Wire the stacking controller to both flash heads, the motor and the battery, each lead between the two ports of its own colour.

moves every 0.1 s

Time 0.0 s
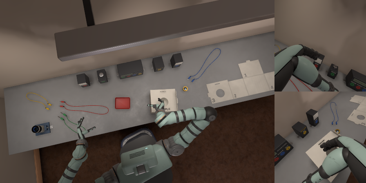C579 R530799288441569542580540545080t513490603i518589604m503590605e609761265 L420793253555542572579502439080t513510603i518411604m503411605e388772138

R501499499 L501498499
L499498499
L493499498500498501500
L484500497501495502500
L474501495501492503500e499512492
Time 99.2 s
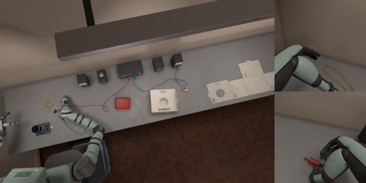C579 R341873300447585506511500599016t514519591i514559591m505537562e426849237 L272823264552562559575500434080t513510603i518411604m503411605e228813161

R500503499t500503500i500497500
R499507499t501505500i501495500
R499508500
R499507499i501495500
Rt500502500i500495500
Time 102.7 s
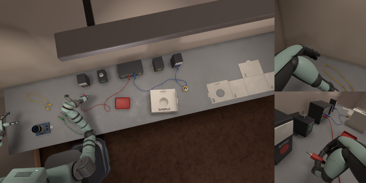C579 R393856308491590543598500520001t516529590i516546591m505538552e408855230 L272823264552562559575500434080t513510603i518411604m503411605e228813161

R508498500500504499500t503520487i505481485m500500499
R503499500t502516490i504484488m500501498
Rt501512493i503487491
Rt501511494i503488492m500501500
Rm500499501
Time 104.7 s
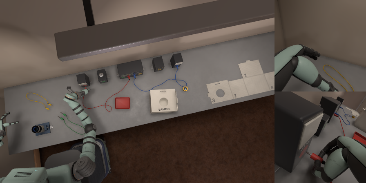C579 R392867324493593537598499521002t516528590i516546591m505539551e410845241 L272823264552562559575500434080t513510603i518411604m503411605e228813161

Rm500499501
R500499499
hold
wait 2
R501498500
R501497502
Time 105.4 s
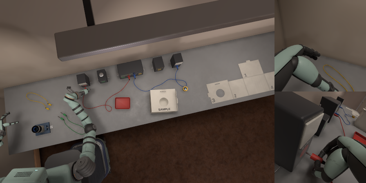C579 R391867325493593537598499521002t515528590i516546591m505538552e410845241 L272823264552562559575500434080t513510603i518411604m503411605e228813161

R501497503
R500498504
hold
R501498500
hold
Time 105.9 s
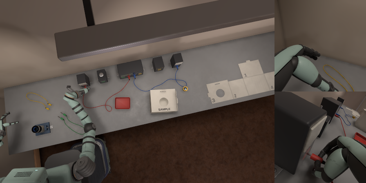C579 R391867326493593537598499521002t515528590i516546591m505538552e410844242 L272823264552562559575500434080t513510603i518411604m503411605e228813161

hold
R499499502
R497499505
R496499506t502514493i503487491
R496499506t502516491i504484489m500500501
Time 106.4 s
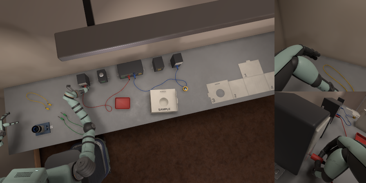C579 R390867328493593537598499521002t515528590i516547591m505538552e409842244 L273823263552562559575500434080t513510603i518411604m503411605e228813161

R497499507t502519489i504482486
R497499508t503521488i505480484
Rt505523486i506478481
R498498503t505524483i506476478
hold
hold
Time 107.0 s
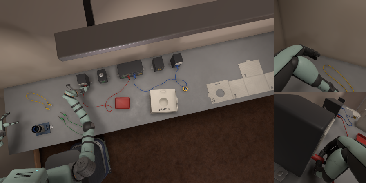C579 R390867330493593537598499521001t513529589i515547592m505538553e408840245 L273822263552562559575500434080t513510603i518411604m503411605e228813161

R498498501
R499498500
R500498498
R501498497
hold
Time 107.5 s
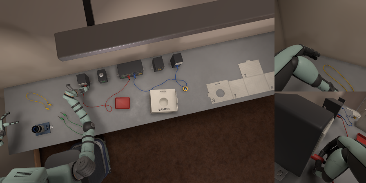C579 R390867330493593537598499521000t514529590i516547592m505538553e408841245 L272823264552562559575500434080t513510603i518411604m503411605e228813161

R501498498
Rt505522485i506478480
Rt505524483i507476477
Rt504521486i506478481m500500499
Rt503517490i505481485 Li499500500m500506500
Li498500500m500528495
Li496500500m501547477
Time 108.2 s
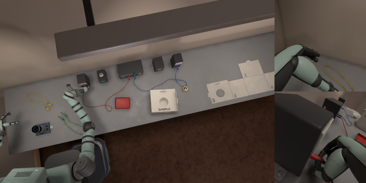C579 R390867329493593537598499522001t515529590i515547592m505538552e408841244 L272823264552562559575500434078t513510603i516411604m503428603e228813161

Li496500500m502544463
Lm503525466
hold
Lm500502493
Lm500501495
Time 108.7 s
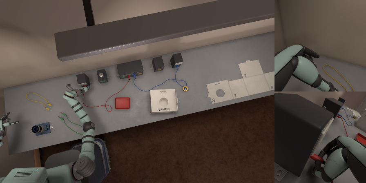C579 R390867329493593537598499522001t515529590i515547592m505538552e409841244 L272823264552562559575500434060t513511603i513412604m505463566e228813161

Rt502514493i503485490 L501499499t500498501i500503501
Rt501505498i501494497 L503501501500503501500t500492501i500508499
Rt500499500i500501500 L505504504500506502500t500489498i500512494m500500499
Rt500499500 L506507507500510503500t500488494i500512489
Rt500498500i500501500 L508510510499513504500i500510487
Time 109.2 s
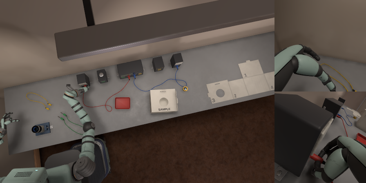C579 R390867329492593537598499522004t515527590i515549592m505538552e409841244 L275826266557564552566502425038t513496602i513428597m505464562e229814162

R501496497t500498500i500502500 L510511512499515505500i500509492
R502492495t500494500i499507499m500500502 L511513512499517505500t497502492i501510496
R503487490t499492500i498512499m500499505 L511513512499517505500i501509499
R503484485t500495500i499509499 L511513513499517505500t499501488i501505500
R505481481t499498500m500500505 L511513513499517505500t499494492i500503500
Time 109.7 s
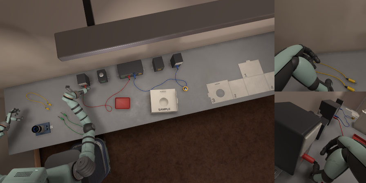C579 R391862325492592537598499522015t514520590i514559591m505537556e408844242 L280834273563570533542505409029t513493596i514439592m505464562e230815170

R506479478500499500500m500500505e501512491 L511513513499516505500t500490495
R506475478501496501500m500500505e503511491 L512513513499516505500t501490497
R506470481502493503500i500499500e503509492 L512513513499517505500t500496499i500504499
R505464485504490504500e505504496 L512513513500517505500t500492498i502512496m500500498
R503460489506487504500m500500501e507500501 L512513513500517505500t500499500i500499500m500499500
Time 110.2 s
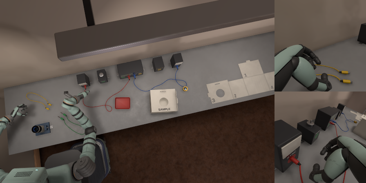C579 R393845315482590541594503534015t514520590i514559591m505537562e410850237 L286843280564577509507505400013t513481590i515447590m505464562e235819182

R503459491506485505500e509498503 L512513513499517506500t501499500i500498501m500500501
R504462491506485506500e510497504 L512513513499516506500t501501500i499493502m500500501
R504468489507484506500 L512513513499516505500
R504476487507484506500 L512513512499517505500
R504484485507484506500 L512512511500516505500
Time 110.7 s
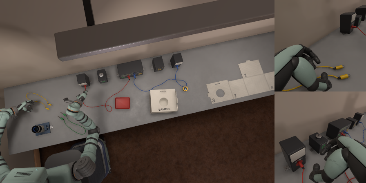C579 R394829310462582543581506559015t514520590i514559591m505537562e416850237 L292851287556582489477502403016t514481590i514441591m505463563e245823198

R504490483506484506500 L511511510500513505500
R505492482506484506500 L508508508500510504500
R504493482507485506500e529509487 L506505505500508503500
R504493481507484506500 L503502502
R504494482506484507500
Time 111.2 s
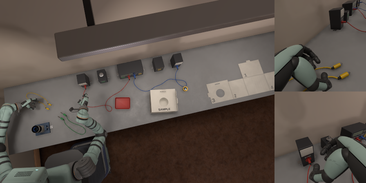C579 R396824299439570537556504583015t514520590i514559591m505537562e429855230 L295856291549585479460500408016t514481590i514441591m505463562e252824207

R503494484506485506500
R503494485506487505500
R503495488504490504500
R502497492503492503500
R501498495
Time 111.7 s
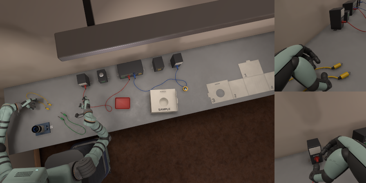C579 R396822293427562530538500593015t514520590i514559591m505537562e437859223 L295856291549585479460500408016t514481590i514441591m505463562e252824207

R500498498500499501500
hold
hold
L505504497
L509510495
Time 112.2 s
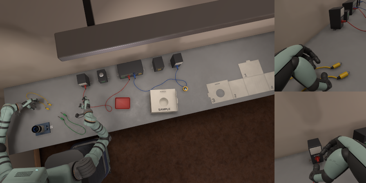C579 R396822293427562529537500593015t514520590i514559591m505537562e437859223 L297858290549585479460500408016t514481590i514441591m505463562e252824207

L513516493
L517522492
L519523491
L517523491
L514518493
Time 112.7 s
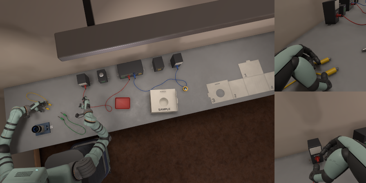C579 R396822293427562529537501593015t514520590i514559591m505537562e437859223 L306870286549585479460500408016t514481590i514441591m505463562e255832204

L510512495499501500500
L505506496
L502501498500500500500
hold
hold
L501502499t500498500i500503500
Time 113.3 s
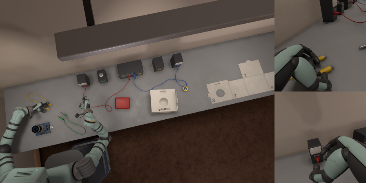C579 R396822293427562529537500593015t514520590i514559591m505537562e437859223 L307873286548585478460500409016t514481590i514441591m505463562e256834204

L502506498t500495500i500505500
L502507498
L501506499501499500500i500505500
L501503499t500498500i500505500
Lt500498500i500505500
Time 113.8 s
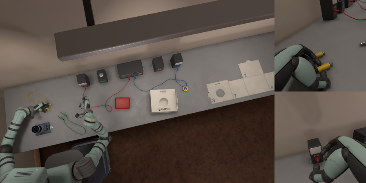C579 R396822293427562529537501593015t514520590i514559591m505537562e437859223 L308877285549585479460500408008t514476590i515447592m505463562e257836203

L500499499t500498500i500505500
Lt501497500i501505500
Li501505500
Lt500501500i500501500
Lt500498499i500504498m500500499
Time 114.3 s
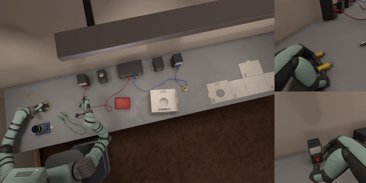C579 R396822293427562529537501593015t514520590i514559591m505537562e437859223 L308877285549585479460500408004t515474591i516452593m505463562e257836203

Re521493499 Lt500493497i501507496m500500497
Re542484498 Lt501491496i502508495
Re547478498 Lm500500497
Re545474498 Li501508496m500500497
Re542470498
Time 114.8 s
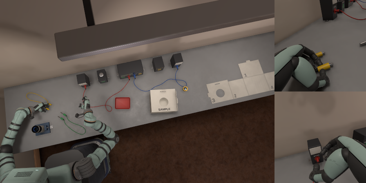C579 R396822293427562529538500593015t514520590i514559591m505537562e457849222 L308877285549585479460500408002t515473590i516454591m505463558e257836203

Re538467499 Lm500500497
Re535464499
Re525471499
Lm500500498
hold
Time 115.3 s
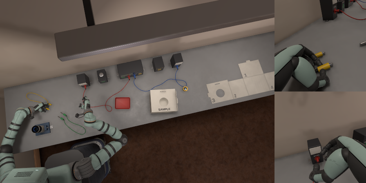C579 R396822293427562529537500593015t514520590i514559591m505537562e472834221 L308877285549585479460500408002t515473590i515454592m506463555e257836203

hold
L500493499t501489495i502510494m500499499
L500488498500499500500t502481489i504517487m500499500
L500482498500496500500t504474482i506523479
L499476498500493500500t504473481
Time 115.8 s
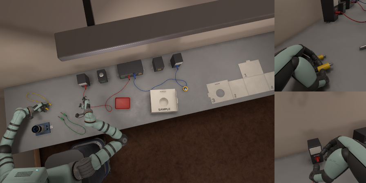C579 R396822293427562529537501593015t514520590i514559591m505537562e472834221 L308872285549585480463500407002t514473590i516454592m506462554e255834203

L498472498500490500500i506524478m500500499
L498469498500486500500
L496467498500484500500
L492466497500483500500
L485467495499483500500
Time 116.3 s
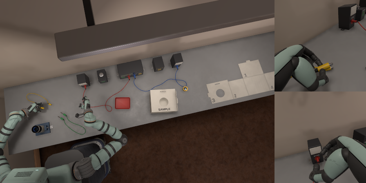C579 R396822293427562529537501593015t514520590i514559591m505537562e472834221 L306856285552585494489500401001t514472590i515453592m506462553e246825199

L478470495499483500500
L471477494499483501500
L465484493499483501500
L460490492499483501500
L457494492499483501500
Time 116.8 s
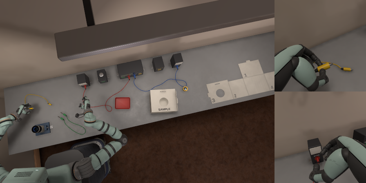C579 R396822293427562529537501593015t514520590i514559591m505537562e472834221 L289845282550586510522498403001t514472590i515453592m506463553e237816190

L455495492499483501500
L455495492499483501500
L455496492499483501500
L456495492499483502500
L456495492500483502500
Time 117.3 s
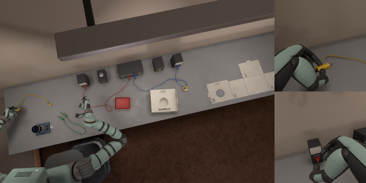C579 R396822293427562529537501593015t514520590i514559591m505537562e472834221 L263843279543587524553497415001t514472590i515453592m506463553e231810178

L456495492500483501500
L456495492499483501500
L456495492499483501500
L456495492499482502500
L456495493499482502500
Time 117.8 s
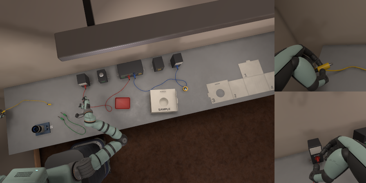C579 R396822293427562529537500593015t514520590i514559591m505537562e472834221 L240842276533588534575497434001t514472590i515453592m506463553e228804171

L456495493499483502500
L457495492499483501500
L457495492499483501500
L457495493500483502500
L460495493500484502500
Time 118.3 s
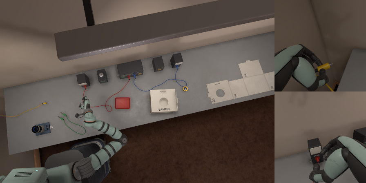C579 R396822293427562529537500593015t514520590i514559591m505537562e472834221 L212840272517589542594498466001t514472590i515453592m506463553e228802170

L464495494499486502500
L472496495499489501500
L481497496500492501500
L491497498500495501500
L498497499
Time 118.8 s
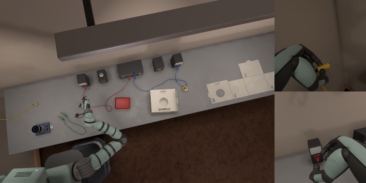C579 R396822293427562529537500593015t514520590i514559591m505537562e472834221 L198839270508590543599499483001t514472590i515453592m506463553e228802172

hold
Li507525476
hold
B500498500
B500495500
R502499499 B500492500
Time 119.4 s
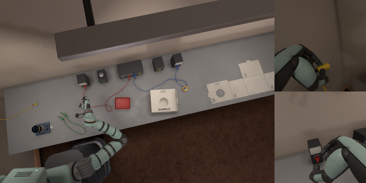C579 R397822293427562529537500593015t514520590i514559591m505537562e473834222 L199839270508590543599499484001t514472590i515453592m506463553e229802173

B500488500
B500485500
B500482500
B500478500
B499474501
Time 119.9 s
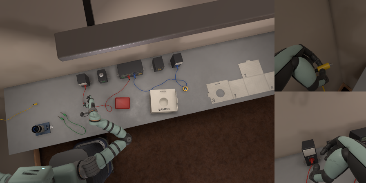C579 R406822295427562529537500593015t514520590i514559591m505537562e482834224 L208839272507590543599499484001t514472590i515453592m506463553e238802175

B499472501
B500469500
B500465500
B500462500
B500460500
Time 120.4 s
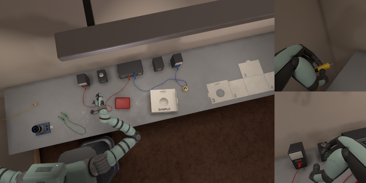C579 R423822299427562529537500593015t514520590i514559591m505537562e499835228 L225839276507590543599499484001t514472590i515453592m506463553e256802179

B500457500
B499454500
B499451501
B500448501
B500446500
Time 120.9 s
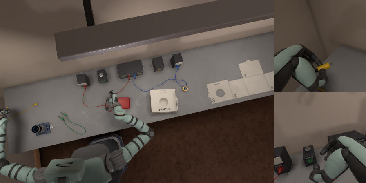C579 R449822305427562529537500593015t514520590i514559591m505537562e525834234 L251838281507590543599499485001t514472590i515453592m506463553e282802184

B499444500
B499442500
B500440500
B500438501
B499436501
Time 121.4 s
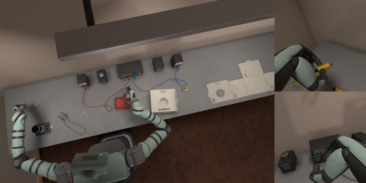C579 R481822312427562529537500593015t514520590i514559591m505537562e557834241 L283838289507590543599499485001t514472590i515453592m506463553e314802191

B499434500
B499432500
B500431501
B500430501
B499429500
